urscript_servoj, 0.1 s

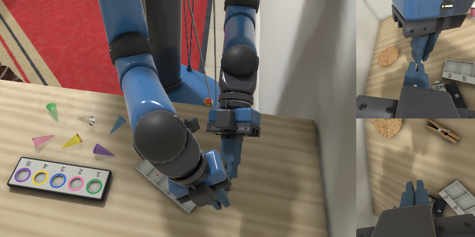R joints 11 37 81 26 -101 15, 697 -236 80, 30 38 -88, -23 -86 -45, 6. L joints -37 26 85 -3 -45 -32, 662 -197 100, 74 -51 -44, -67 -54 -50, 2. Torso joints 576. Camera 840 -395 635, -51 25 -82, 45 89 0
servoj([0.1934, 0.6382, 1.4117, 0.4534, -1.7671, 0.2653]) # right
rq_move(238) # right
servoj([-0.6394, 0.4470, 1.4766, -0.0489, -0.7931, -0.5505]) # left
rq_move(248) # left
set_torso([0.576])

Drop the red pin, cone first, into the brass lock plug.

servoj([0.1909, 0.5162, 1.5870, 0.3636, -1.7302, 0.2161]) # right
rq_move(233) # right
servoj([-0.6066, 0.4764, 1.4944, 0.1197, -0.9743, -0.6834]) # left
rq_move(241) # left
